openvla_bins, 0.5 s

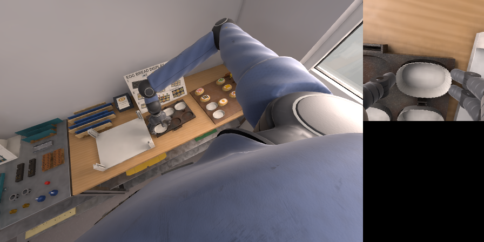R -147 45 908, 1 49 87, -85 46 -26, 92, tips 0 -59 177, 15 56 178, -15 56 178. Base. Head -31 60. Camera 858, 0 -49 -87

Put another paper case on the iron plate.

128 131 132 128 128 128 165 128 123 128 128 133 128 128 133 128 128 128 128 128 128
